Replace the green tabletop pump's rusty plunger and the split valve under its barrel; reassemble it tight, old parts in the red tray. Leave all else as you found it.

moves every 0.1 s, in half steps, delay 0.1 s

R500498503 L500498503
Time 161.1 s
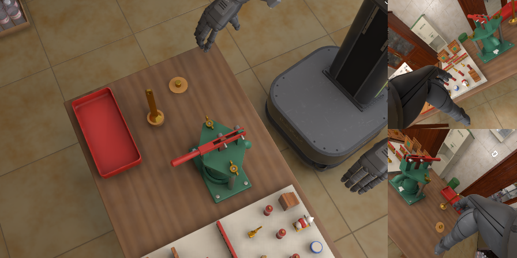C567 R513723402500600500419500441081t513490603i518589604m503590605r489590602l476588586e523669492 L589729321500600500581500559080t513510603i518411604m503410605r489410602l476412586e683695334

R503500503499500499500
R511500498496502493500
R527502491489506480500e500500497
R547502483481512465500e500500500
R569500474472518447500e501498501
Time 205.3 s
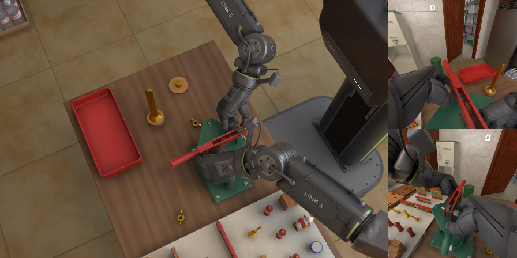C567 R523736344527579445410500457002t513532603i513555604m506537554r492533549l482533544e502689446 L503737332474579555590500543000t512466603i513447604m506463554r492466549l482466544e594691271

R498480499 L498474499e499480504
R500482500m500501500r499501499l500501499 L498474499
R499484502 L500476500r499499499l500500499
hold
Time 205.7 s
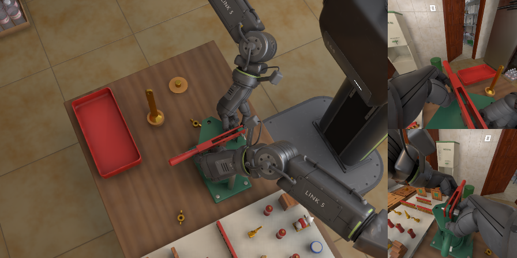C567 R523734344527579445410500457002t513532603i513555604m506537553r492534548l482534543e502687446 L503735332474579555590500543000t512466603i513447604m506462553r492465547l482465543e594689271

L500486500500500500500
R500494500r500501499
hold
hold
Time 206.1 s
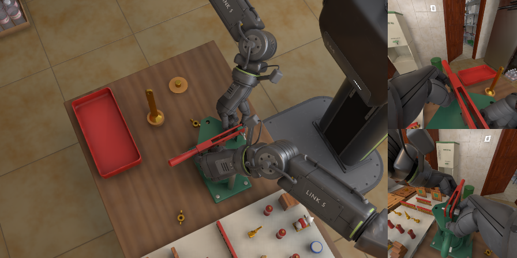C567 R523733344526579445410500457002t512532603i513556604m506538553r491535547l482535543e502686446 L503734332474579555590499543000t512466602i513446604m506462553r491464547l481465543e594688271

R502482501 L502478501
R502466501 L502462501
R502444501 L502442501500500500500
R503430502t508538471i513450460e513454509 L503430502t509463470i514549459r500499500
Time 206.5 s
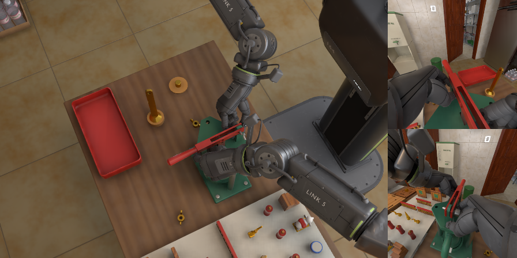C567 R523731344527579445410500457001t512534602i512557604m506538553r491536547l482535543e502685447 L503732332474579555590499543000t512464602i513445604m506462553r491464547l481465543e594687271

R505422504e516452509 L504416501
R500422503e516452512 L503416500
R490426497e515462511 L491422496
R474434491e512472504 L475432490
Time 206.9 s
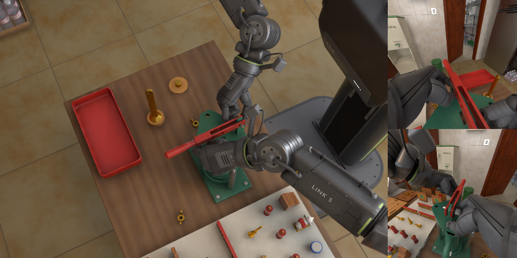C567 R523720344526579444410500457001t512534602i512558604m506538553r491536547l482535543e505678448 L503721332474579555590499544000t513464602i513444604m506462553r491464547l481465543e596681272

R456452483e507484498 L459450482
R443472476e500496493 L444470474
R434498472e493512485 L435494470
R426522469e488526479 L428518467
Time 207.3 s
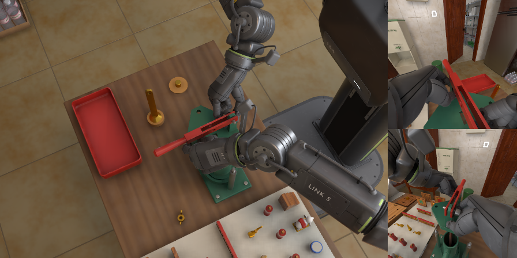C567 R516712341526579445410500457001t512534602i512558604m506538553r491536547l482535543e506674449 L497712329474579555590499544000t513464602i513444604m506462553r491464547l481465543e594678274

R425546467e485536477 L426542466t508464471
R425564470e484542471 L426562466
R430576471e483548473 L432576468
R436584473e484552468 L437584471
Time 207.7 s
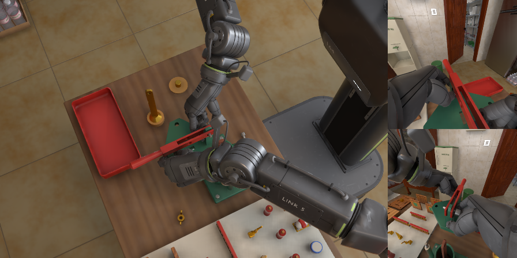C567 R504718335527579445410500457001t512534602i512558604m506538553r491536547l482535543e504679445 L484718323475579555590499543000t513464602i513444604m506462553r491464547l481465543e586681277

R443592476t509537472i514449460e485556469 L444590474
R447596478e487560471 L449594475
R451598482e489560467 L454596479
R454600481e492562464 L455598480
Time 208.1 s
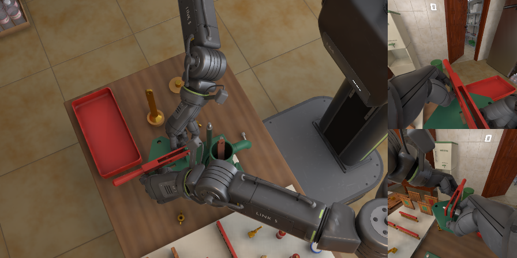C567 R493733330527579445410500457001t512534602i512558604m506538553r491536547l482535543e501688440 L474733319475579556590499543000t512464602i513444604m506462553r491464547l481465543e578690280

R459602485e494564468 L461602482
R462604484e496564465 L464604481
R465604487 L467604484
R469604488 L471602486
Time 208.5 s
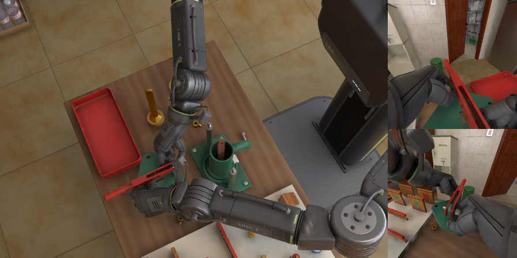C567 R485750327527579444410500457001t512534602i512558604m506538553r491536547l482535543e500698435 L466750315475579556590499543000t513464602i513444604m506462553r491464547l481465543e571700284

R475596490 L475596490
R480588493 L481588491
R488572496 L489572495
R496556499e507538478 L498554496
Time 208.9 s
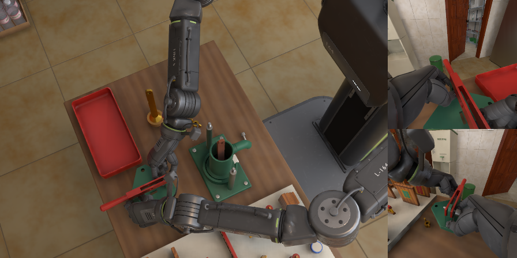C567 R480767325527579445410500457001t512534602i512558604m506538553r491536547l482535543e501709431 L460767313475579556590499543000t513464602i513444604m506462553r491464547l481465543e566713291

R500540500e506528485 L503538500
R503528502e503516485 L506526502
R503514502 L506512502
hold
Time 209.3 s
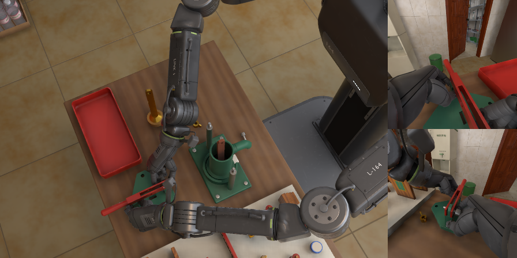C567 R479776324527579444410500457001t512534602i512558604m506538553r491536547l482535543e502714428 L459776312474579555590499543000t513464602i513444604m506462553r491464547l481465543e564720294

hold
Lt508464473i514550459
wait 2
R503502502t504521489i507467485 L503502502t503479489i506533485
R503500502t500501500i500496500 Lt499500500i501504500
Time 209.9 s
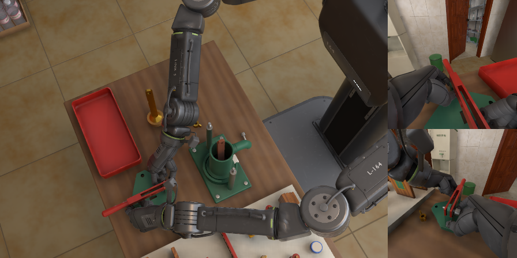C567 R479776324526579444410500457001t513534602i512558604m506538553r491536547l482535543e502715428 L460777312474579555590499544000t513464602i513444604m506462553r491464547l481465543e564721295

Rt500499500i500501500 Lt500501500i500499500
R503500502t500500499i500503500 Li499497500
Rt500500499i500502500 L503500502t500500499i499497500
R500496503t500499500i500502500 L503494500t500501499i500497500
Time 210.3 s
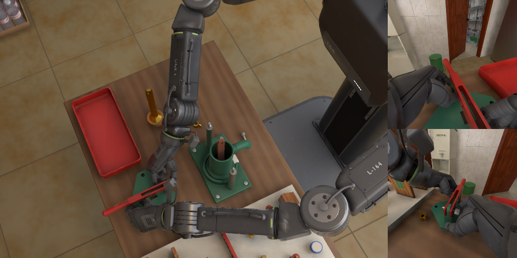C567 R479776325526579444410500457005t513531603i512560604m506538553r491536547l482535543e502715428 L460777312474579555590499544002t513467603i513442604m506462553r491464547l481465543e564721295

R496482512t500490501i500506501m500499503r500500502l500499503 L509480491t500514500i500490500m500501504r500501503l500501503
R492468521t500485502m500500505r500499503 L513464482t499526501i500485501m500500505
R490452530t500488501i500503500r500498506l500498505 L519452477t499527502i500481501m500500505r500502506l501501505e517468470
R495440531t500494501i500499500m499500505r500500504l500500503 L523442479t499523501i500482500m500500505r500500503l501500503e519458467
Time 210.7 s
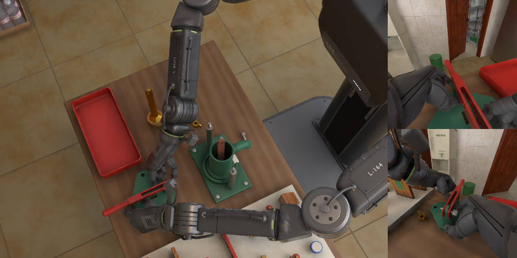C567 R478774326526579444410500457015t513523604i512565605m506537556r491535549l482534545e501713430 L460775311474579555590499544019t513479603i512432605m506463556r491465549l481466545e565720293

R506422532t500499500i500497500r500500502l500500502 L530426497t500518500i500485498m500500504r500499503l500500502
R522406528i500497500m500499504r500500502l501500501 L541412518t500513499m500501503r500500502l500500501
R532402524499498502500i500497500m500500501l501500501 L554400537500502500500i501497499l500500501
R536408519500494503500m500500501l500500501 L568394550500504500500m500500501
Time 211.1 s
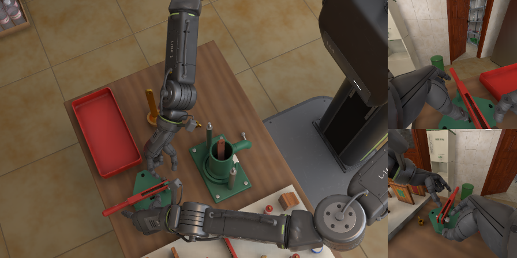C567 R478763331526579444410500457020t512518604i512563605m505537561r491534553l482534548e500705436 L464764309474579555590499544055t512506604i512412604m506463561r491465553l482466548e569710287

R531428512501488506500m500500501r500500502l500500501e502442514 L579396555502514501500r500500501l500500501
R525446506503478510500e502442504 L589402555503526500500i499500500e559444459
R522458504505468514500 L598412552503536500500i500499500r500501501e565462458
R522460504507462518500l501500501 L608422549503540500500l501500501e572472459
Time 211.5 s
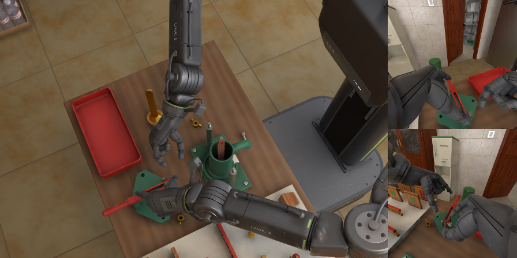C567 R483750333527580446412497452019t512518604i512562605m505537562r492534555l482533549e500696441 L476748317476579557592500539057t512509604i513414605m506463562r491465554l481466549e578698278

R524458505507458520500 L619440544504542501500e581492457
R526456504507456520500 L625458539504542501500e584504460
R528454503507456520500 L621484534504540501500l500501500
R528454503507456520500 L611508531503536500500
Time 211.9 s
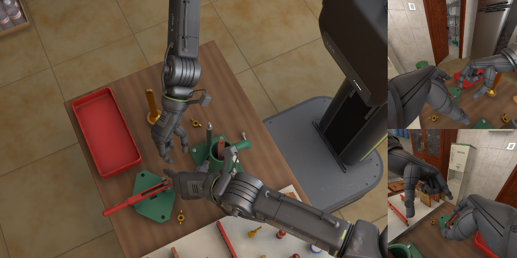C567 R487744334529585456426491433019t512518604i512562605m505537562r492534556l482533550e502685440 L494737324489578562598500518058t512509604i513413605m506463562r491466555l482467550e591694272

R529456504507456520500 L587532534503532500500
R529458504507454520500 L564546537503528500500
R531458505507454520500 L540546537503522500500
R532458506507454520500 L522536531501516498500
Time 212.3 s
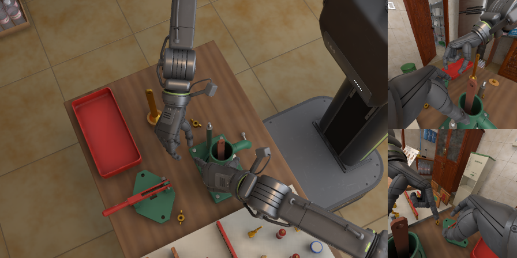C567 R491737335529590467446487417019t512518604i512562605m505537562r492534556l482533550e503682441 L510740330500577564600500499058t512509604i513413605m506463562r491466555l482467550e600699268

R535460506507454520500 L509522519
R535460506507454520500 L505510511500504500500
R536462504507454520500
R536462504507454520500
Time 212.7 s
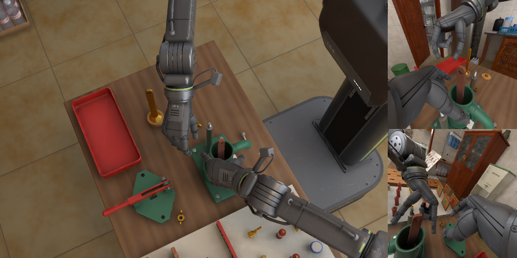C567 R496730336525594478471486405019t512518604i512562605m505537562r492534556l482533550e502684441 L513745333505577564600500492058t512509604i513413605m506463562r491466555l482467550e599702268

R539464504507456520500
R541466505507456520500e501492481
R544470505507456520500e503488480
R545472506507456520500e504484478
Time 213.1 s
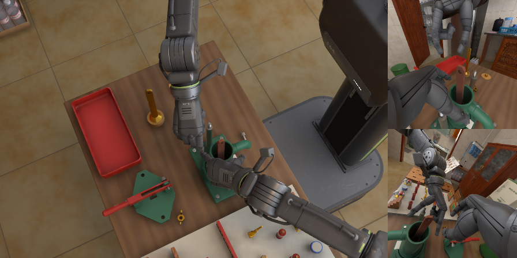C567 R502724336518598488498488401019t512518604i512562605m505537562r492534556l482533550e502684439 L513745333505577564600500492058t512509604i513413605m506463562r491466555l482467550e599702268

R548480505507456520500
R548488505507456520500
R542502506507458518500
R534512505507464515500
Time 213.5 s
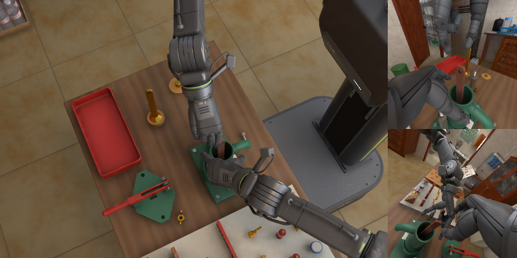C567 R509721337508600496524494403019t512518604i512562605m505537562r492534556l482533550e503681436 L513745333505577564600500492058t512509604i513413605m506463562r491466555l482467550e599702268

R522518504505474511500
R510518503504482508500
hold
hold
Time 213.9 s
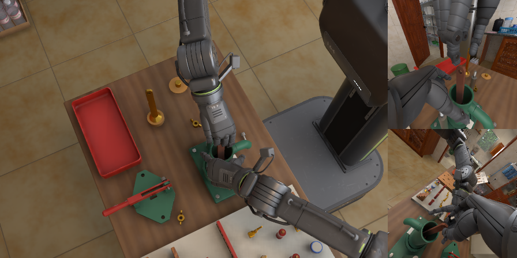C567 R513723338501600500541499409019t512518604i512562605m505537562r492534556l482533550e502682433 L513745333505577564600500492058t512509604i513413605m506463562r491466555l482467550e599702268

hold
R503500502
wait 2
Lm500500501
Li501499500m499499510r500501505l501500501
Lt500501500i503498500m498488529r500499522l501502512
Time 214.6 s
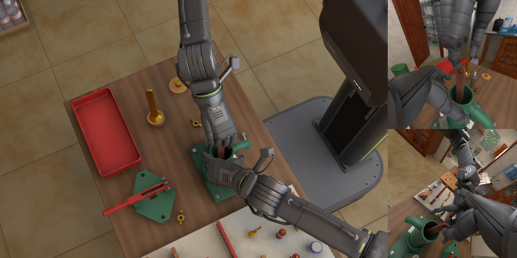C567 R513724338500600500542500409019t512518604i512562605m505537562r492534556l482533550e502683432 L513745333505577564600500492058t512509604i513413605m506463562r491466555l482467550e599702268

Lt500502500i504498500m498469539r498477542l499492532
Lm499452531r497448540l494465539
Lm500465515r498449523l493448523
Li501499500m500474503r500470505l495458505
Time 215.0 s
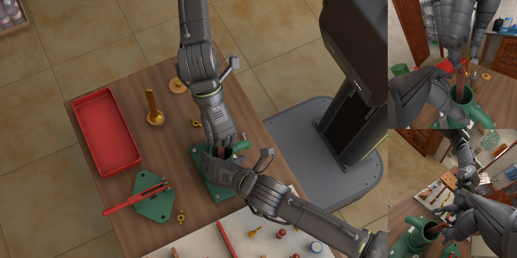C567 R513724338500600500542500409019t512518604i512562605m505537562r492534556l482533550e502683432 L513745333505577564600500492072t512510603i517412604m504438602r489446599l481459583e600702268

Lm500488499r501486498l499478496
Lm500493499l501492497
Ll501495497
R500506500t500504500i500496500 L501502506t500491501i500505501m500505499r500504500l501504502
